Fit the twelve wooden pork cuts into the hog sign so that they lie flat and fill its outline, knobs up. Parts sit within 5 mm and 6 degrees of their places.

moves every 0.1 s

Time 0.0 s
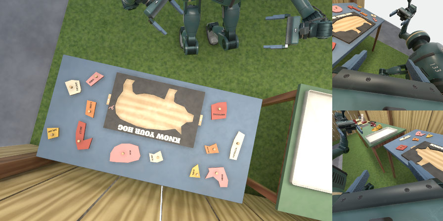C585 R508753371572539443439498421110e451800424 L605749360409541510503482598110e684786390

hold
R500499500 L500499500
R500495500e500495500 L500495500e500495500
R500489500e500489500 L500489500e500489500
R500484500e500484500 L500484500e500484500
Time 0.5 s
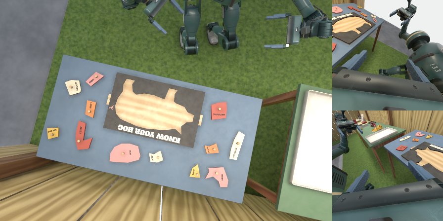C585 R508750371572539443439498421110e450798424 L605746360409541510503482598110e684784390

R500480500e499480499 L500480500e500480499
R500477500e498477498 L500477500e499478498
R500477500e498477499 L500477500e499479498
R500481500e500481500 L500481500e500481500
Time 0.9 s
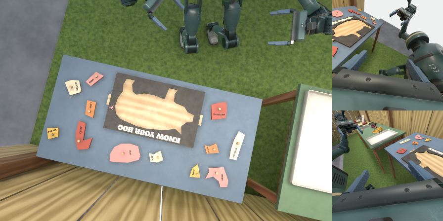C585 R508742371572539443439498421110e450788424 L605738360409541511503482598110e684775389

R500482500e501482500 L500482500e500482501
R500481500e501481500 L500481500e500481501
R500479500e500479500 L500479500e500479500
R500479500e500479500 L500479500e500479500
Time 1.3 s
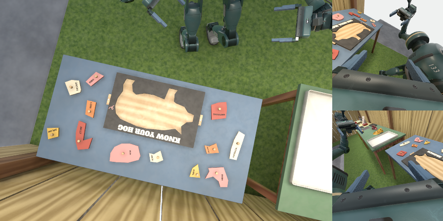C585 R508733371572539443439498421110e450780424 L605729360409541510503482598110e684766389

R500479500e500479500 L500479500e500479500
R500480500e500480501 L500480500e500480500
R500480500e500480500 L500480500e500480500
R500481500e500481500 L500481500e500480501
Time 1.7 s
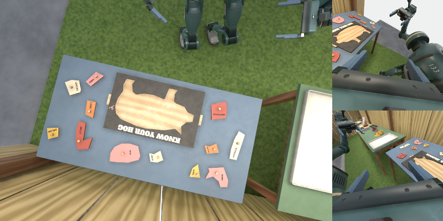C585 R508723371572539443439498421110e450771424 L605719360409541510503482598110e684757389

R500480500e500480500 L500480500e500480500
R500480500e500480500 L500480500e500480500
R500480500e500480500 L500480500e500480500
R500481500e500481500 L500481500e500481500
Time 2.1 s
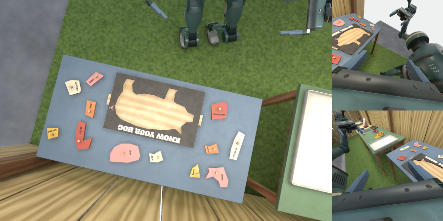C585 R508714371572539443439498421110e450762424 L605710360409541510503482598110e684748389

R500482500e501482500 L500482500e500482500
R500481500e501481500 L500481500e500481500
R500480500e500480500 L500480500e500480500
R500480500e500480500 L500480500e500480500
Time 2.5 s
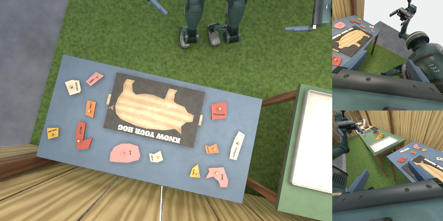C585 R508705371572539443439498421110e450753424 L605702360409541510503482598110e684740389

R500483500e501483501 L500483500e501482501
R500488500e503488503 L500488500e501486503
R500494500 L500494500e501493502
hold
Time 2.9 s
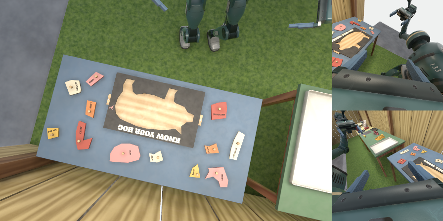C585 R508700371572539443439498421110e451748425 L605696360409541510503482598110e684734390

hold
hold
hold
hold
B502498498
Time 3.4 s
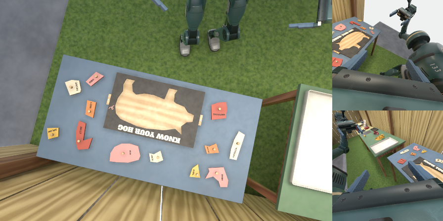C585 R508700371572539443439498421110e450748424 L605696360409541510503482598110e684734390

B507494495
B512489492
B516484489
B520480485
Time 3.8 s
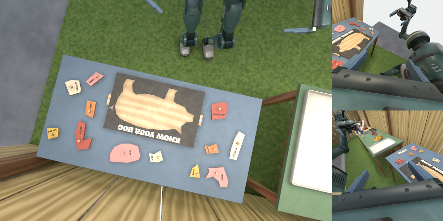C585 R503700367571539442437498422110e446748422 L600696354409540512505482598110e679734383

B524477482
B528473479
B531470477
B534467475
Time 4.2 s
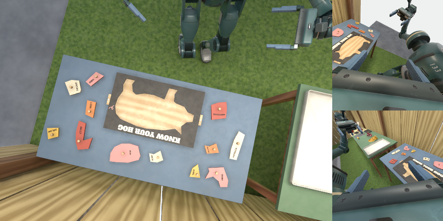C585 R488700359567539437432498426110e435748417 L584696339410540518512482598110e665734363

B536465474
B537463473
B538462472
B538462471
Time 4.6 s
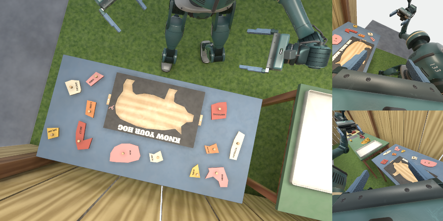C585 R470700349563539433427498431110e419748411 L564696323412540524519482597110e644734338

B538462471
B538462471
B537463472
B536465474
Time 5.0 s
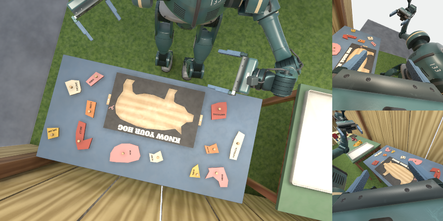C585 R444700339556539427421498439110e401748406 L535696304415541533528482594110e619734313

B533468476
B530471477
B527474479
B524477482
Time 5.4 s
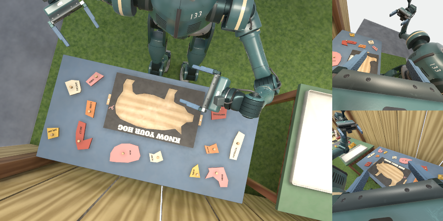C585 R425700334550539423417498445110e387748403 L513696292417541539535482592110e598734295

B520480486
B516484489
B511489492
B507494495
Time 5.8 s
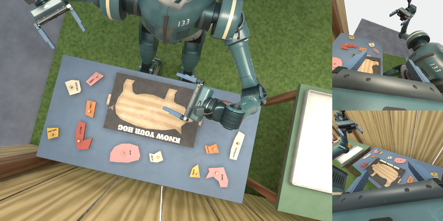C585 R414700331548539421415498448110e380748402 L501696286419541542538482591110e586734287

hold
hold
hold
hold
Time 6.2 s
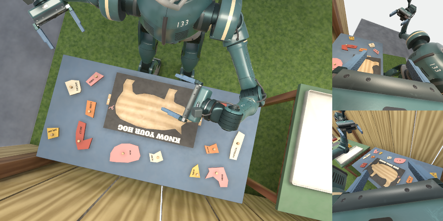C585 R414700331547539421415498448110e379748402 L501696286419540542538482591110e585734286

hold
hold
hold
R499506499501501501460 L499506495500497499460
R497512497502501501460 L498514488500493498460
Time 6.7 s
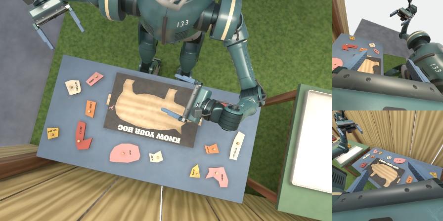C585 R414701331547540421414498448108e379748402 L500697285418541541537482591109e586734286

R495519494503502502460 L498521482500490497460
R494524493504503502460 L498525477501487496460
R493528492505503503460 L498529474501484495460
R492531491506503503460 L500532472501483494460
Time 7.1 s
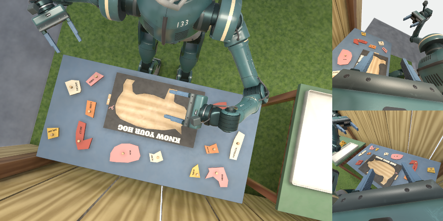C585 R412709328543545422413498451076e383753404 L500706277415544528521480596077e591737289

R492532491506504503460 L502533471501483494460
R491532491506505503500 L504533470501482494468
R491531492506505503500 L506532471501482494500
R491531492506504503500e508505511 L508530473501482495500
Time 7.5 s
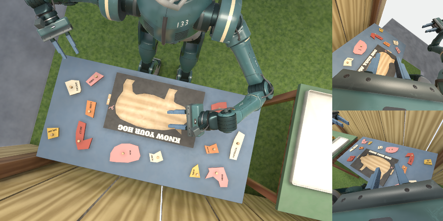C585 R407725324535554424410498457036e387758407 L501722263415553503490477597036e597740294

R491532491506504504500 L509530474501482495500
R491532491506505504500 L511529475502483494500
R490531491506506503500 L512529476502483494500
R490531491506506502500 L514528477502482494500
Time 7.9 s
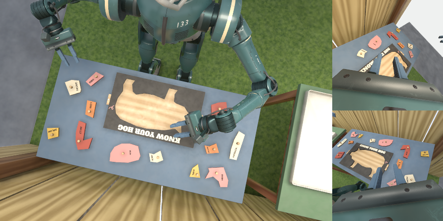C585 R403739320527563427407497463032e390759411 L506735252421560483463477590031e602742298

R490531492507506503500 L516527479502482494500
R490531492507506503500 L517526481502483494500
R490531491506507502500 L518525482503483495500
R490530490506508502500 L519524484503482495500
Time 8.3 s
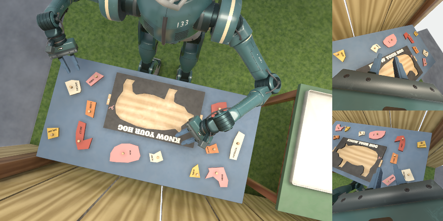C585 R399752316518570431404497472032e391759413 L513747243434567466439478576031e605742301

R491530490507508502500 L521524486503482494500
R491529490507508502500 L522523487503483494500
R491527490507509502500 L523522489503483494500
R492524490506510502500 L523521492503483495500
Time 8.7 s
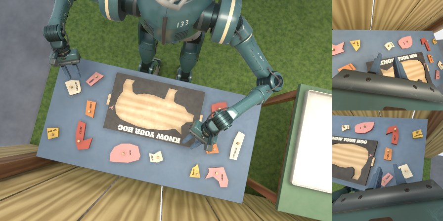C585 R395765311508578437401497484032e389757412 L522757237450573454419481556031e608743303

R493521490505510501500 L524520494503482495500
R494519491505510500500 L524520496503482494500
R495516490505510500500e488489489 L524518498504483494500
R496513490505510500500 L525517500504483495500
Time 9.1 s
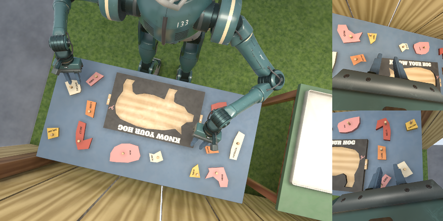C585 R392773306498582443400497499032e385753408 L533765235470579447406486532031e609743305

R497510490504511500500 L526516502504483495500
R498508491503511499500 L525516504504483495500
R499505491502509499500 L525514506504483495500
R500502492502508499500 L524513508504483495500
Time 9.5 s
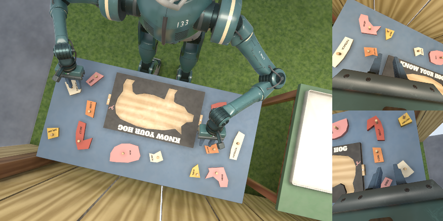C585 R391777302491585448401498514032e380750401 L544772237490584446401492506031e611744307

R501500494501507499500 L522511510503484495500
R500500496501505499500 L519509510503486495500
R500500497501503499500 L515507508503489497500
R500500498500502499500 L510505507502492498500
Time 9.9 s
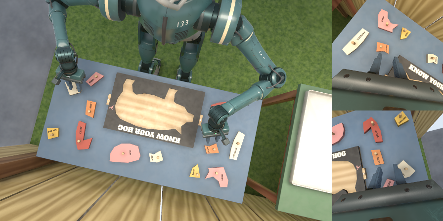C585 R392777300488586451403499523032e379750397 L552776241506586450401498484031e611744308

L507503504501495498500
L504501503501497499500
hold
L500500500
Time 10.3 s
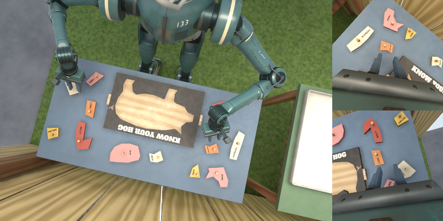C585 R392777300488586451403500523032e379750397 L554777242510587451402500479031e611745309

hold
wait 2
R505502493
R511504484500499500500
R517506475
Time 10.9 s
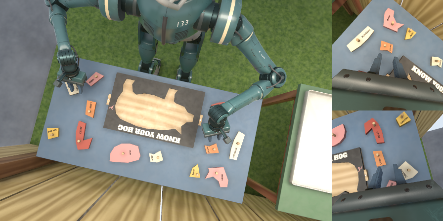C585 R394778297488586451403500523032e379751393 L554777242510587451402500479031e611745308

R522509469499499500500
R525510463499498500500
R528511459499498500500
R530511458499498501500
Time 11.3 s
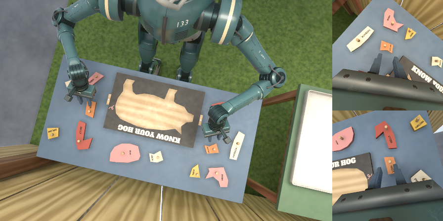C585 R404782281489586450402500521032e384760375 L554777242510587451402500479031e611745308

R530511459499498501500
R529510459499498500500
R529511458498498500500
R529511458498498500500
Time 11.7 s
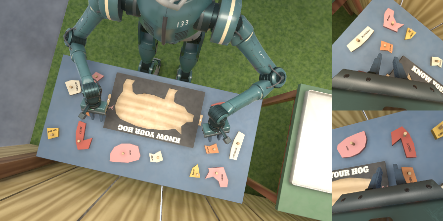C585 R417787263490585448402499518032e395767356 L554777242510587451402500479031e611745308

R529510459499498500500
R529506458499498500500
R529502458498498500500e520489463
R529500458498498499500e514480462
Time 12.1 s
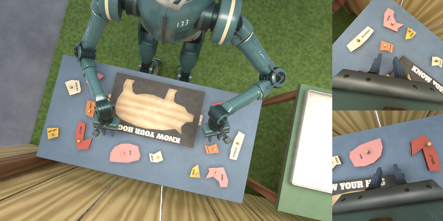C585 R431790244491584447401499515032e406765339 L554777242510587451402500479031e611745308

R527501458499498499500e515477463
R525506462499498500500e518480468
R521510468e518484475
R515514478499499499500e513489484
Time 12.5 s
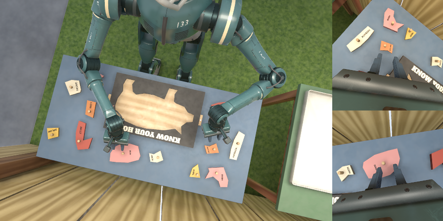C585 R441791229492583445401499512032e414756325 L554777242510587451402500479031e611745308

R508516487e509496492
R503514495
R501509499
hold
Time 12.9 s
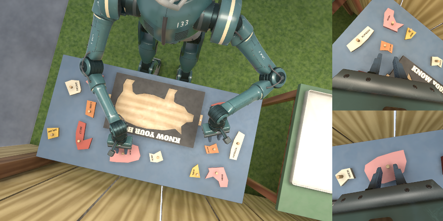C585 R445797224493583445401499511032e417756323 L554777242510587451402500479031e611745308

hold
hold
hold
hold
R499506497
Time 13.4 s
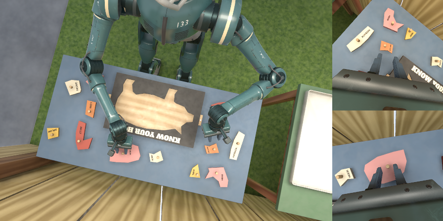C585 R444797224493583445401500511032e417756323 L554777242510587451402500479031e611745308

R499512494
R500515493499500499500
R500514493
R500511495
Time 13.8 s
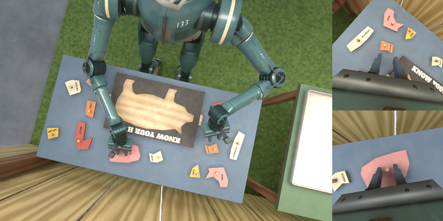C585 R444804221494583444401501511032e419757322 L554777242510587451402500479031e611745308

R500507497
hold
hold
R500500500
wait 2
R500500500500500500476
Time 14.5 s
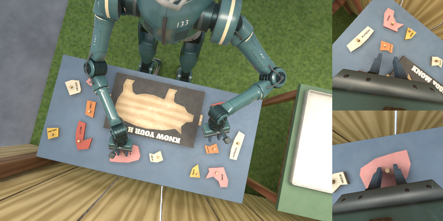C585 R444805220494583444401501511032e421757321 L554777242510587451402500479031e611745308

hold
hold
hold
hold
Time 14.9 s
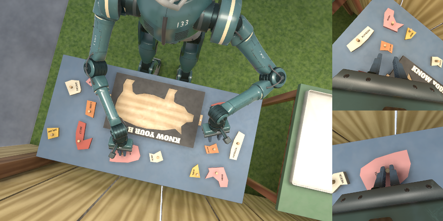C585 R444805220494583444401501511012e421757321 L554777242510587451402500479031e611745308

hold
R500499500
R500492501 L503502500500503500500
R500482502500498500500 L507503499500507500500
R500474508500495500500 L510505498500511500500
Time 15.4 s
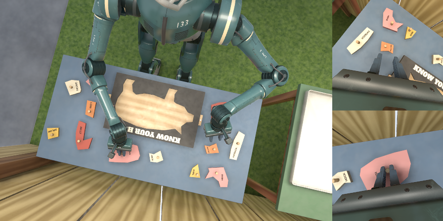C585 R444800221495583444400501509012e419756322 L556778242507587451401500486031e613744310

R501471515500491500500 L512507497500514500500
R500476521500487500500 L515508497499517500500
R501483526501485500500 L517508497499519500500
R501491528501483500500 L517508497500519500500
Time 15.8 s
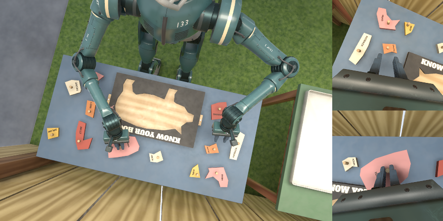C585 R444790231506583444401500490012e408755327 L563782240494587450401500512031e621738318

R501496528500483500500 L517509497500519500500
R501499529500483499500 L517509497500519500500
R502499529501483499500 L517509497500519500500
R501500529501483500500 L517509497500519500500
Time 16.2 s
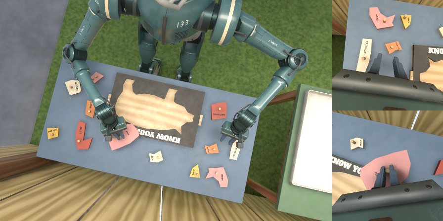C585 R445789244520583448407500464012e398755336 L570786239480587454408500540031e626732324

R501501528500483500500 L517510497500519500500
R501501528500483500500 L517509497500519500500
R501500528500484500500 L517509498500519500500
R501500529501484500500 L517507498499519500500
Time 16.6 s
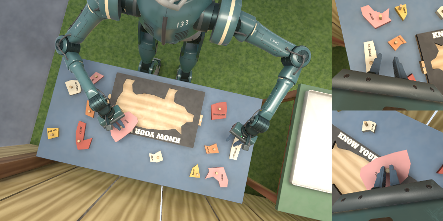C585 R445790255531583453417499445012e390754345 L577789238469587461421499561031e628729326

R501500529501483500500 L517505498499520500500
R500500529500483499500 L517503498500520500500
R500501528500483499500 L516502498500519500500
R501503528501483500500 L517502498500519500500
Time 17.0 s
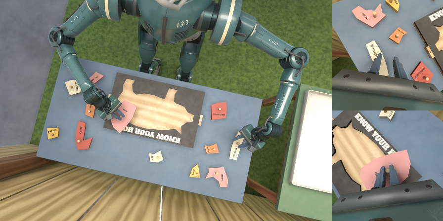C585 R445790268542583463434500425012e384752353 L585791237458586471442499581031e627731325

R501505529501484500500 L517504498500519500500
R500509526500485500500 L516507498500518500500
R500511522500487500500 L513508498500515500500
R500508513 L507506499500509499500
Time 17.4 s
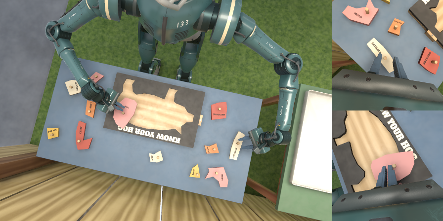C585 R445794280549583474453500412005e381751359 L592794236452586484466499594031e623736320

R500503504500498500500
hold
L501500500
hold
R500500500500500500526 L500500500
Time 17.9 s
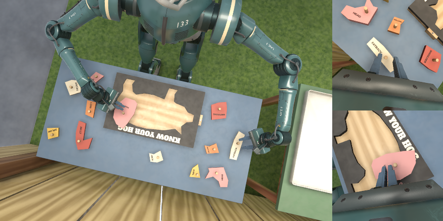C585 R445794280549583474454500411005e381751360 L592794236452586484467499594031e623736319

R499501498500502501500
R498502495499505503500
R498502491499508505500
R497502488499510507500
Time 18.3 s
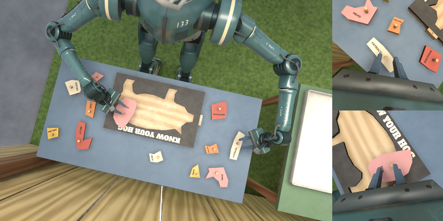C585 R445795277542585469446496416031e381751359 L592794236452586484467499594031e623736319

R497504489499508506500
R499507492499505504500
R502511495
R504514496500501501500
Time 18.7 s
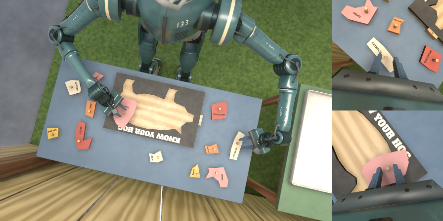C585 R444798274536587465441492420031e383753356 L592794236452587484467499594031e623736320

R504513496
R503509498
R502505499
hold
